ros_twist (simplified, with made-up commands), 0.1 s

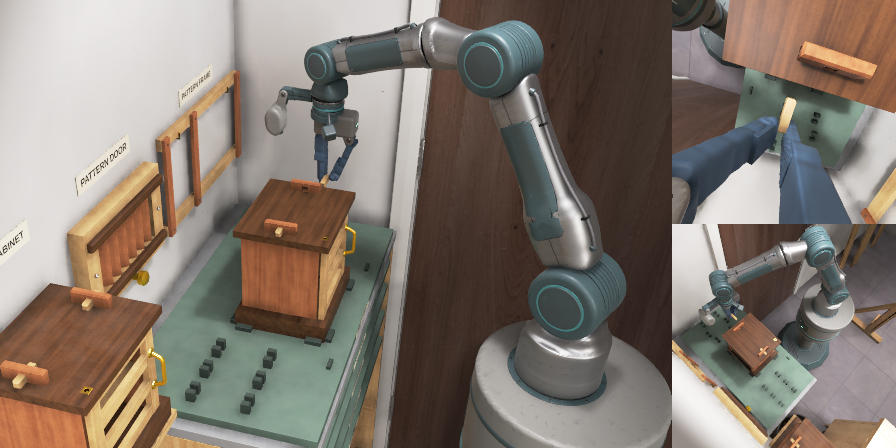R 607 -39 231, -1 -1 -100, 91 41 -1, 9. Base. Camera -259 1067 967, 51 -68 -52, -78 -62 5

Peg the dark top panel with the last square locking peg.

twist: {linear: {x: 0.005, y: 0.099, z: 0.003}, angular: {x: 0.00, y: 0.00, z: 0.00}}
gripper: {position: 0.000}
cmd_vel: {linear: {x: 0.000, y: 0.000}, angular: {z: 0.00}}
